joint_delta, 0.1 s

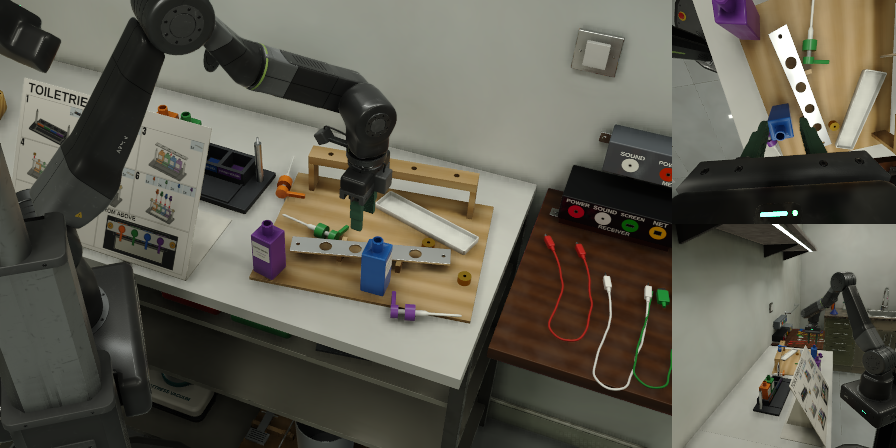R joints 80 44 76 0 61 -129, 89 -553 1013, 0 1 -100, 75 -66 0, 44. Torso joints 533. Base. Camera -1065 -189 2095, 71 -19 -67, -25 -97 1

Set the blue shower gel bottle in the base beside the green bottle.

R525514476498504431500 B500500500
